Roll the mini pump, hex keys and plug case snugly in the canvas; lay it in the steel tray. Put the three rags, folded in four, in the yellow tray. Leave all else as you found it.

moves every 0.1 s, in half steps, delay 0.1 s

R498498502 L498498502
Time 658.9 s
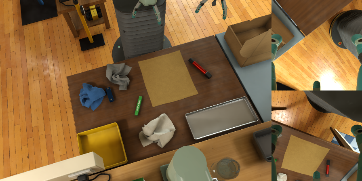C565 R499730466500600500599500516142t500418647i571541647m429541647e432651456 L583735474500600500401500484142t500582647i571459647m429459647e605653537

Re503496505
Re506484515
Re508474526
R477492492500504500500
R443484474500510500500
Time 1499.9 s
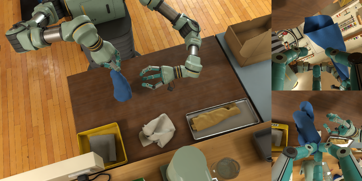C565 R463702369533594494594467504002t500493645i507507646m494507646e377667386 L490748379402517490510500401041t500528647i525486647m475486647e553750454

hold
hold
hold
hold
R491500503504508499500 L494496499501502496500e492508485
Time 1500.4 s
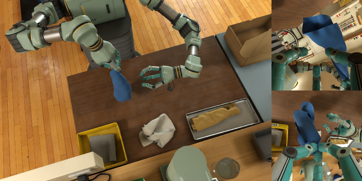C565 R463702369533594494594467504002t500493645i507507646m494507646e377667386 L490748379402517490510500401041t500528647i525486647m475486647e553750454

R486500502508516499500 L489496494499504494500e488506474
R480502501512522500500 L485496491499508492500e483504467
R478502498512526500500 L482494489500508490500e480498462
R478502500514528500500 L482494489500508490500
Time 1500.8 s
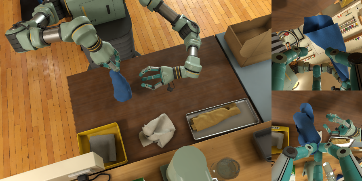C565 R462702370533594495594467497002t500493645i507507646m494507646e376667386 L489749378402519492509500400041t500528647i525486647m475486647e552751452

R478504500514528500500 L482494489500508490500
R478504500514528500500 L482496489500508490500
R478504500514526502500 L484496489500508490500
R478502500514526502500 L484496489500508490500
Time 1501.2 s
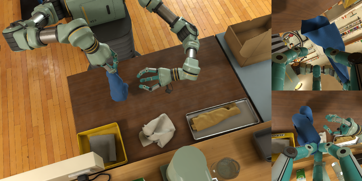C565 R459703369532595498593468481002t500493645i507507646m494507646e374666387 L487748376403524496504499400041t500528647i525486647m475486647e549750447

R478502500514528502500 L482496489500508490500
R480502501514528500500 L482496489500508490500
R480504501514528500500 L484496489500508490500
R480504501514528500500 L484496489500508490500
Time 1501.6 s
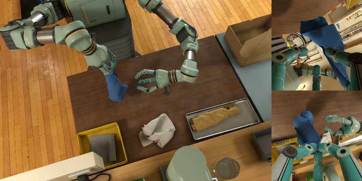C565 R456704369531595500589471465002t500493645i507507646m494507646e372665388 L484748374404529500500499400041t500528647i525486647m475486647e547747442

R478504500514528500500 L484496489500508490500
R478504500514528500500 L484494489500508490500
R478504500514526500500 L481494491500508490500
R478502500514526500500 L482496489500508490500
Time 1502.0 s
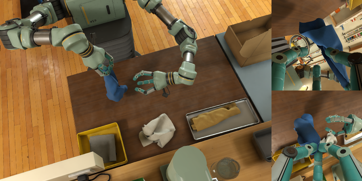C565 R453705369531595503583475450002t500493645i507507646m494507646e369665388 L482748372406534504495499400041t500528647i525486647m475486647e545744438

R480504501514526500500 L482496489500508490500
R480502501514528500500 L482496489500508490500
R480504501514528500500 L484496489500508490500
R478504500514528502500 L483496491498508489500
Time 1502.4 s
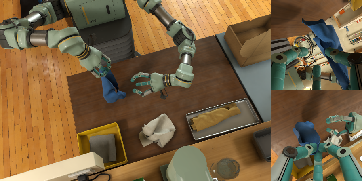C565 R450706369531595506575479437001t500493645i507507646m494507646e366664389 L480748370408539508491500400041t500528647i525486647m475486647e542741434

R478504500514528502500 L483494491498508489500
R478502500514528502500 L483496491500508490500
R480502501512526500500 L484494489500506490500
R486500502510518500500
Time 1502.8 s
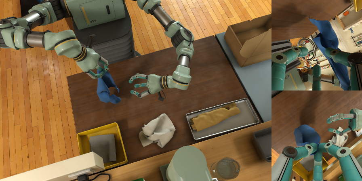C565 R447707368531595508565485425001t500493645i507507646m494507646e363664389 L478748369411544512486500401041t500528647i525486647m475486647e540738430

hold
R495500503502504500500 L496498501500502498500
hold
hold
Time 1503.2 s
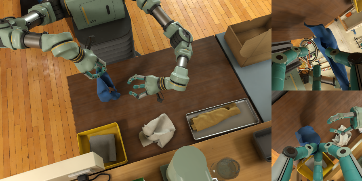C565 R445707368532594510558488420001t500493645i507507646m494507646e362664390 L476748367413547514485500401041t500528647i525486647m475486647e538737428

hold
hold
hold
hold
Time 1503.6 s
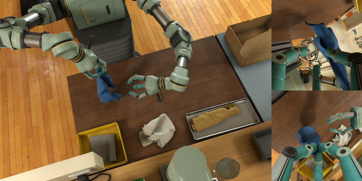C565 R445707368532594509558488420001t500493645i507507646m494507646e362664390 L476748368413547514484500401041t500528647i525486647m475486647e538736427

R502498502
hold
hold
hold
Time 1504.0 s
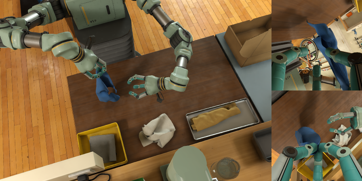C565 R445707368532594509558488420001t500493645i507507646m494507646e362664390 L476748368413547514484500401041t500528647i525486647m475486647e538736427

hold
hold
hold
hold
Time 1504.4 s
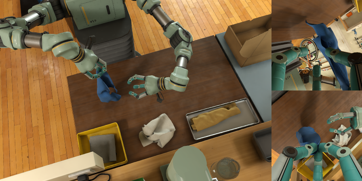C565 R445707368532594509558488420001t500493645i507507646m494507646e362664390 L476748368413547514484500401041t500528647i525486647m475486647e538736427

hold
hold
hold
hold
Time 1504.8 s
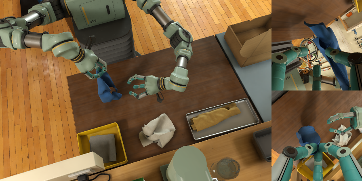C565 R445707368532594509558488420001t500493645i507507646m494507646e362664390 L476748368413547514484500401041t500528647i525486647m475486647e538736427

hold
hold
hold
hold
